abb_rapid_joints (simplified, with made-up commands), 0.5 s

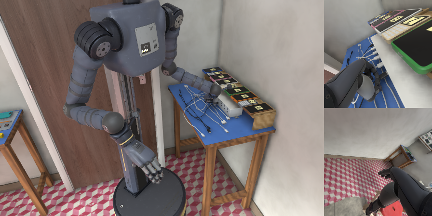R joints -28 13 17 131 29 -71 -14, 340 -300 209, 0 0 -100, 99 17 0, 96, tips 15 -12 123, 21 106 124, 4 106 125, -13 107 122, -28 104 102. L joints -18 13 17 85 -20 -88 135, 200 516 16, 9 20 -98, 80 -60 -5, 0, tips 17 -40 106, 20 -49 107, 7 -43 69, -9 -40 61, -21 -40 56. Torso joints 926. Base. Camera 752 -673 830, -55 64 -54, 78 62 -5
T_ROB_R: MoveAbsJ [-27.5,13.2,17.0,131.5,28.6,-70.7,-13.8], v10, fine, tool0;
T_ROB_R: g_MoveTo 96.0;
T_ROB_R: Set_thumb [15.0,-12.1,123.0];
T_ROB_R: Set_index [21.1,105.7,124.2];
T_ROB_R: Set_middle [3.9,106.4,125.3];
T_ROB_R: Set_ring [-12.6,106.8,121.6];
T_ROB_R: Set_little [-28.2,104.4,102.2];
T_ROB_L: MoveAbsJ [-18.4,13.0,16.9,84.7,-20.3,-88.1,135.5], v10, fine, tool0;
T_ROB_L: g_MoveTo 0.0;
T_ROB_L: Set_thumb [16.8,-40.1,105.6];
T_ROB_L: Set_index [19.7,-48.6,107.0];
T_ROB_L: Set_middle [6.8,-43.3,68.6];
T_ROB_L: Set_ring [-9.5,-40.1,61.2];
T_ROB_L: Set_little [-20.9,-40.1,55.7];
Set_torso [926.3];
Set_base [0.0,0.0,0.0];

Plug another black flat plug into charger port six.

T_ROB_R: MoveAbsJ [-27.4,13.2,16.8,131.5,28.2,-70.9,-13.7], v10, fine, tool0;
T_ROB_R: Set_thumb [14.9,-12.0,123.1];
T_ROB_R: Set_index [21.1,105.6,124.3];
T_ROB_R: Set_middle [3.9,106.3,125.3];
T_ROB_R: Set_ring [-12.6,106.7,121.6];
T_ROB_R: Set_little [-28.2,104.3,102.2];
T_ROB_L: MoveAbsJ [-15.6,13.2,18.4,82.1,-19.9,-89.6,136.2], v30, fine, tool0;
T_ROB_L: Set_thumb [20.7,-59.1,92.7];
T_ROB_L: Set_index [23.7,-31.6,92.9];
T_ROB_L: Set_middle [6.9,-44.3,63.8];
T_ROB_L: Set_ring [-9.4,-41.0,57.4];
T_ROB_L: Set_little [-21.2,-40.9,52.4];
